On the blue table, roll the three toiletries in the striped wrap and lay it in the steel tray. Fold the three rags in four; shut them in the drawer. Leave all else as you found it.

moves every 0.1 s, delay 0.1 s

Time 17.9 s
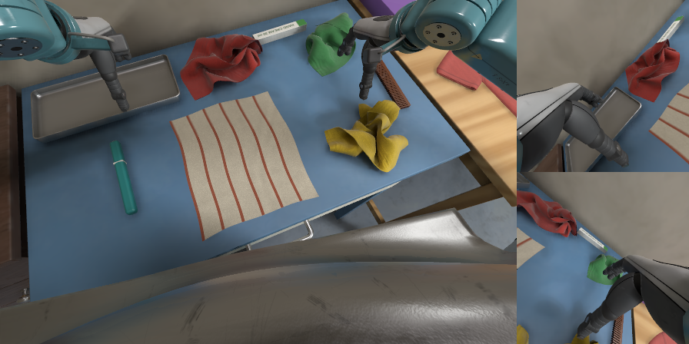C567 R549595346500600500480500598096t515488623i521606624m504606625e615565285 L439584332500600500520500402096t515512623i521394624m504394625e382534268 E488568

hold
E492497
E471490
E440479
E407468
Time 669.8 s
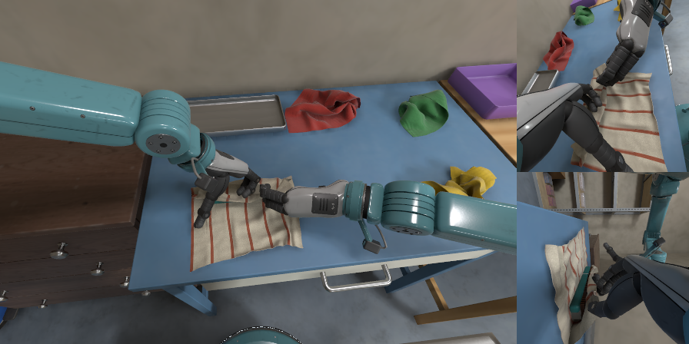C554 R511604314456562565410467471034t515522625i521571625m504571625e620571266 L486608308493593464434469432096t517531614i523419605m504416611e408528292 E494554

R507496495497501498500
R508495495496501498500e506492496
R509494497495501498500e506490497
R512493500493502496500
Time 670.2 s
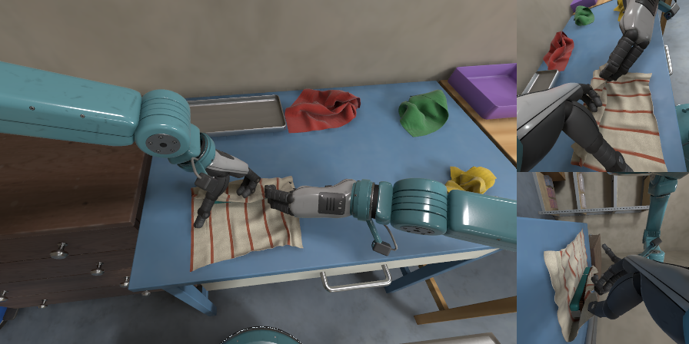C554 R514603312459566563409468474034t515522625i521571625m504571625e622568265 L486608308493593464434469432096t517531614i523419605m504416611e408528292 E494554

R514490503490503494500
R515488506488504493500
R515488507487504493500
R514490510486504492500
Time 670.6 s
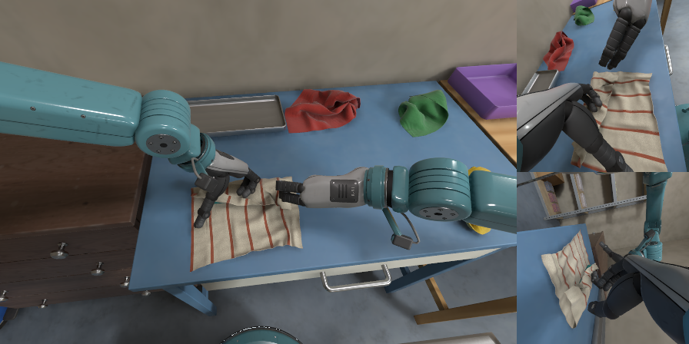C554 R519599313466576555406472482034t515522625i521571625m504571625e624560266 L486608308493593464434469432096t517531614i523419605m504416611e408528292 E494554

R510491513486504492500
R504493517486503493500
R499496520486502493500
R497498522485502493500
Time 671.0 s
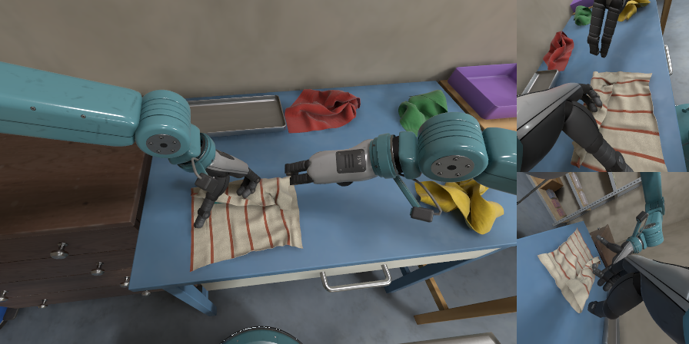C554 R524596317478589539402480492034t515522625i521571625m504571625e623556272 L486608308493593464434469432096t517531614i523419605m504416611e408528292 E494554

R496499522485502493500
R495499522486502493500
R492500521487501494500
R488503518490501495500
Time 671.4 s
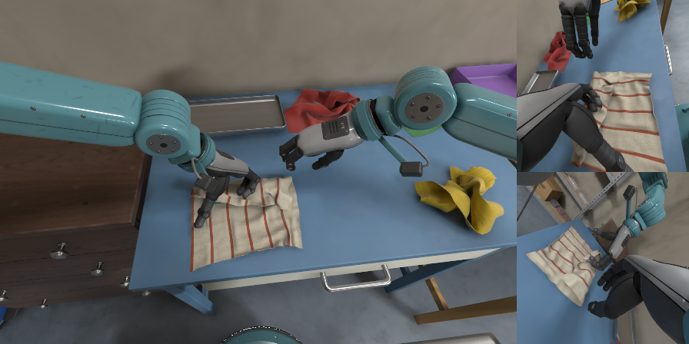C554 R523596326489597519401489498034t515522625i521571625m504571625e614557284 L486608308493593464434469432096t517531614i523419605m504416611e408528292 E494554

R483507516492501496500
R481508516493501496500
R481508515494500496500
R484507512495500497500
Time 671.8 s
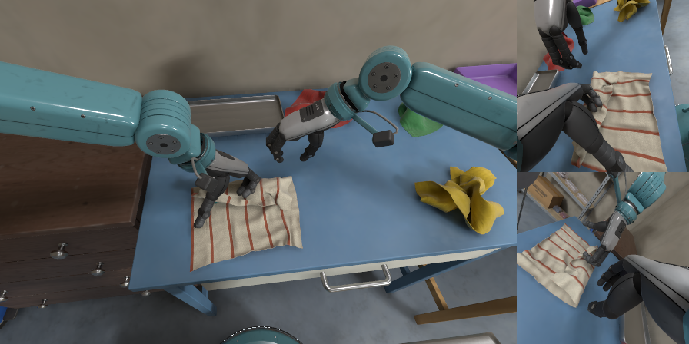C554 R517598333495600505400495500034t515522625i521571625m504571625e603558294 L486608308493593464434469432096t517531614i523419605m504416611e408528292 E494554

R489505509497500498500
R494503505
R498501502
hold
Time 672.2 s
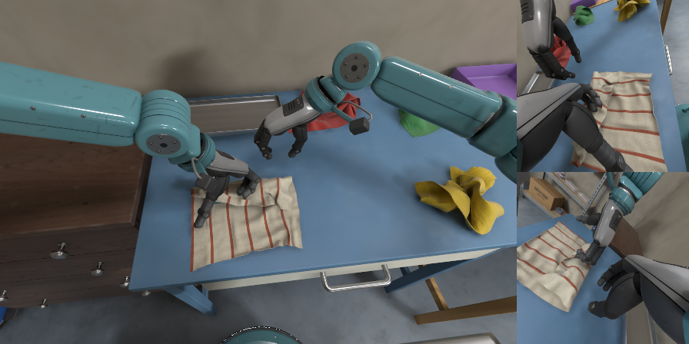C554 R512601336499600500400499500034t515522625i521571625m504571625e595559299 L486608308493593464434469432096t517531614i523419605m504416611e408528292 E494554

hold
R502500500 L503500500
R504499501499500500500 L506501499502500501500
R507498502499501500500e504495499 L510501498504499502500
R508498503 L512501497504499503500
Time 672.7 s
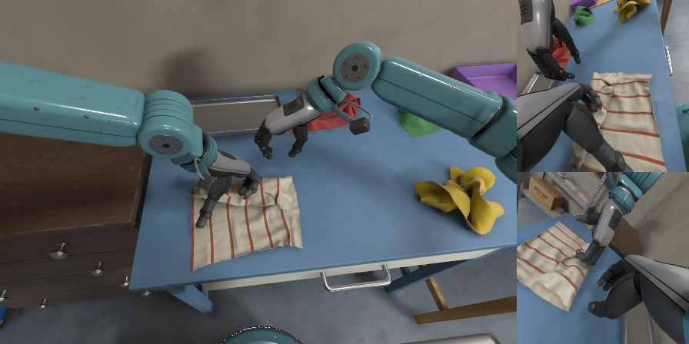C554 R513600337498600500400498500034t515522625i521571625m504571625e595559298 L487608308493593465434469432096t517531614i523419605m504416611e409528292 E494554

R507498503 L511501496504499502500
R504499502 L508501495503499501500
R502499501 L505501493502500501500
L504501491501500501500e506496502
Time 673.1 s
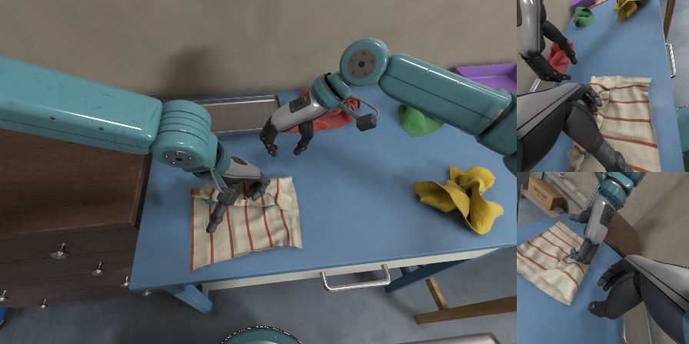C554 R515600338498600500400498501034t515522625i521571625m504571625e597557298 L491609307491595470436471429096t517531614i523419605m504416611e413527294 E494554

R500500500 L502501492501500501500
L499501493
L494500495501500500500
L491500496
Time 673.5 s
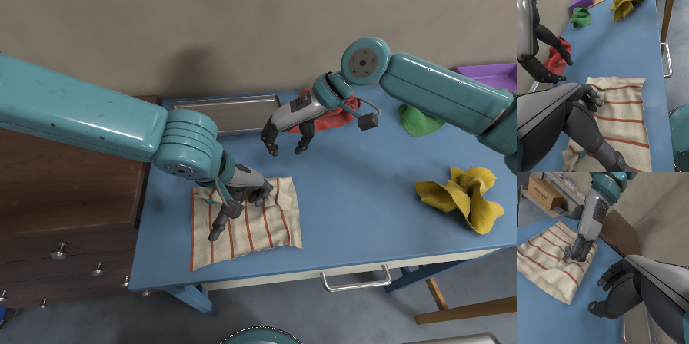C554 R516600338498600500400498501034t515522625i521571625m504571625e597557298 L492609303489595472436471428096t517531614i523419605m504416611e415526295 E494554

L491500497
hold
hold
hold
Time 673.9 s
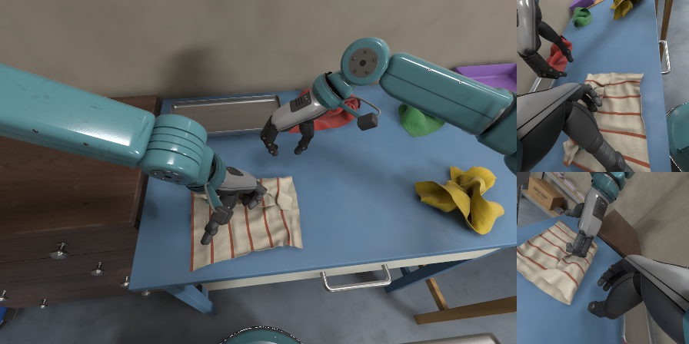C554 R516599338498600500400498501034t515522625i521571625m504571625e597557298 L489609302490595472436472428096t517531614i523419605m504416611e412526293 E494554

L498500500
L495500500
L492500499
L490500499
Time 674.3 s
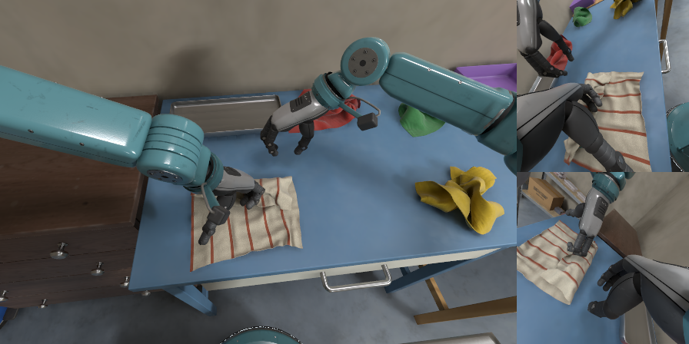C554 R516600338498600500400498501034t515522625i521571625m504571625e597557298 L488609302490595472436472428096t517531614i523419605m504416611e411526293 E494554

L489500500
L489500500500499500500
L489500499
L488500499500499500500
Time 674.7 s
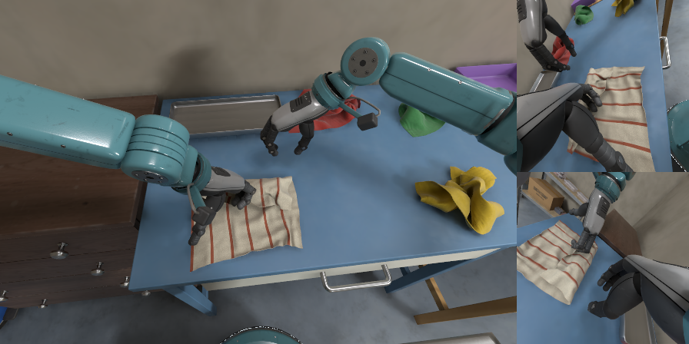C554 R516600338498600500400498501034t515522625i521571625m504571625e597557298 L483609302490596472437472428096t517531614i523419605m504416611e407526291 E494554

L488500500500498500500
L488500500
L488500500
L488500499499499500500
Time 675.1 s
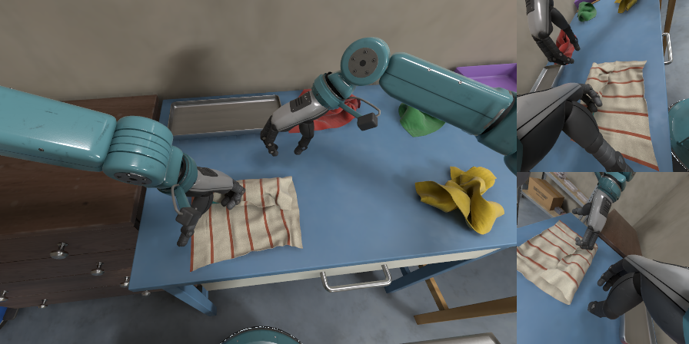C554 R516600338498600500400498501034t515522625i521571625m504571625e597557298 L478609302490596472438472426096t517531614i523419605m504416611e402526289 E494554

L488500499499498500500
L488500499500498500500e493496494
L489500500e493496494
L489500500500499501500
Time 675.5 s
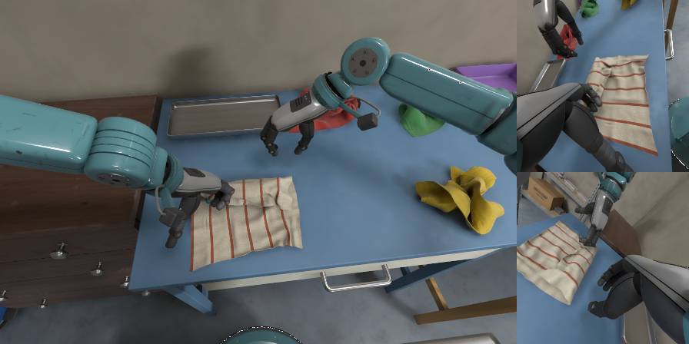C554 R516599338498600500400498501034t515522625i521571625m504571625e597557298 L473609301491595471440472425096t517531614i523419605m504416611e398525286 E494554

L489501499
L489501499500498500500
L489500500
L489500499499499500500
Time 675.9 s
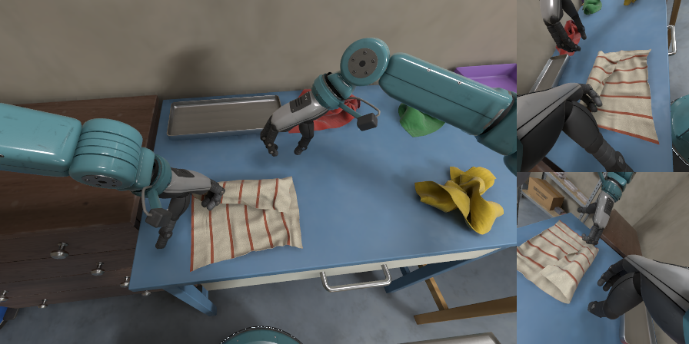C554 R516600338498600500400498501034t515522625i521571625m504571625e597557298 L468610301492595471442472424096t517531614i523419605m504416611e394525283 E494554

L489500499499499500500
L490500500
L491500500500499500500
L493500500
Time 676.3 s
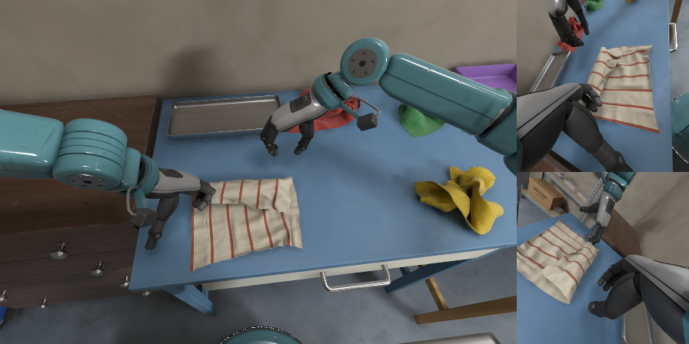C554 R516600338498600500400498501034t515522625i521571625m504571625e597557298 L464609301492595470442471424096t517531614i523419605m504416611e390525280 E494554

hold
hold
hold
L499497499
L499494499501501501500
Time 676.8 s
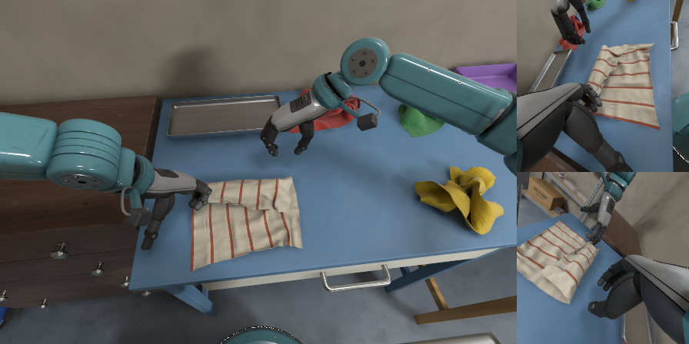C554 R516600338498600500400498501034t515522625i521571625m504571625e597557298 L463609301492595470443471423096t517531614i523419605m504416611e389525279 E494554

L498490500502501501500
L498487501502502501500
L500486505503505500500
L503488511505507498500
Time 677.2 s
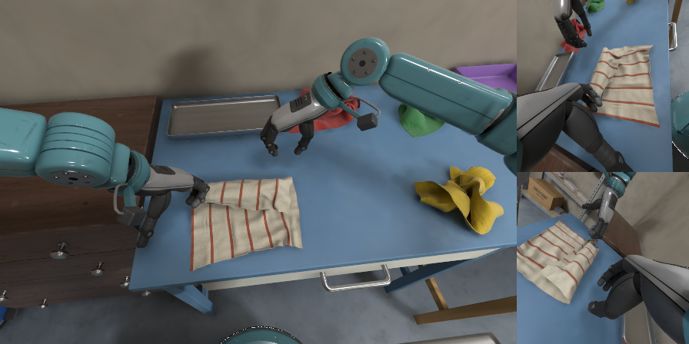C554 R516600338498600500400498501034t515522625i521571625m504571625e597557298 L462606301491596472442472424096t517531614i523419605m504416611e388523277 E494554

L504492513504506497500
L502496509502504498500e501495500
Le500497500
L500500500
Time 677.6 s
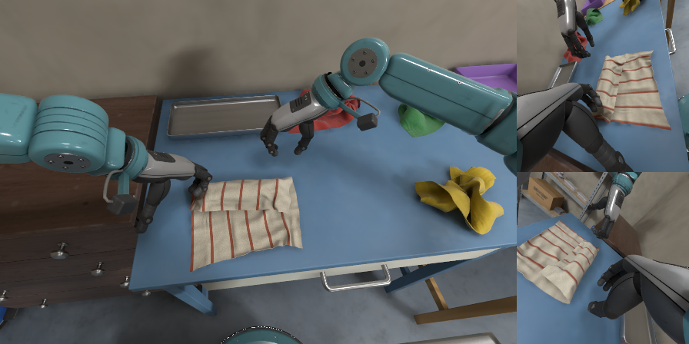C554 R516600338498600500400498501034t515522625i521571625m504571625e597557298 L463602306491597478435478427096t517531614i523419605m504416611e388521277 E494554

hold
R500500500
Lt501500500i500500501
Lt500498501i499497508m500498502
Lt500492505i499488518m500494507
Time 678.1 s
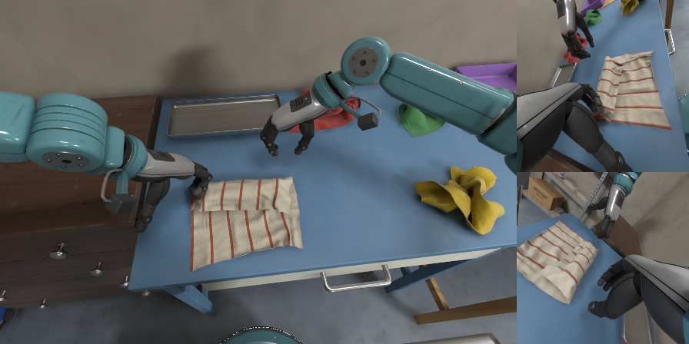C554 R516599338498600500400498501034t515522625i521571625m504571625e597557298 L463601305491597478435478428096t517531614i523419605m504416611e388520276 E494554

Lt499486507i498478516m500488510
L500500501t498485507i498481509m500482511
Lt498489504m500488506
L500500500t499494502m500493503
